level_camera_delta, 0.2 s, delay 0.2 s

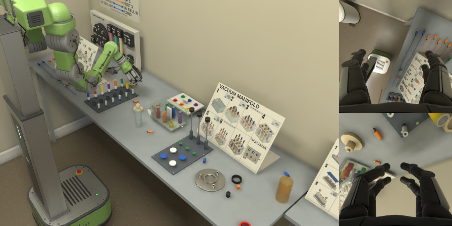R -192 1072 1877, 57 82 1, -2 0 100, 22, tips 18 -19 147, 18 19 147, -18 19 146, -18 -19 147. L -999 919 2190, 0 100 -1, 54 0 84, 126, tips 18 74 147, 18 -74 147, -18 -74 147, -18 74 147. Base. Camera 1204, 0 58 82, 100 0 0

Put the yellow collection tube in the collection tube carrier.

R441519562500504501501t500500500i500500500m500500500r500501499 L500500500500500500500 B500500500
